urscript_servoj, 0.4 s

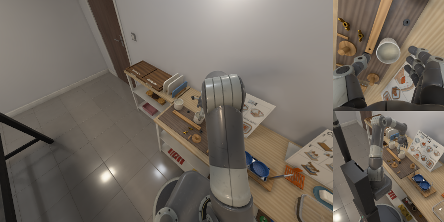R joints -46 44 -28 90 8 61 -22, 605 267 130, 1 0 -100, 97 26 1, 100, tips 0 -63 176, 30 60 178, 0 61 178, -30 60 178. Torso joints 833. Base. Camera 2 198 835, 51 34 -79, 55 -83 0
servoj([-0.8038, 0.7592, -0.4964, 1.5703, 0.1350, 1.0709, -0.3860])
rq_move(88)
set_thumb([0.000, -0.063, 0.176])
set_index([0.030, 0.060, 0.178])
set_middle([0.000, 0.061, 0.178])
set_ring([-0.030, 0.060, 0.178])
set_torso([0.833])
set_base([0.000, 0.000, 0.0000])

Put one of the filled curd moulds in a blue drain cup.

servoj([-0.7851, 0.8106, -0.4685, 1.5788, 0.1784, 0.9993, -0.3790])
rq_move(87)
set_ring([-0.030, 0.061, 0.178])
set_base([0.000, 0.000, 0.0001])
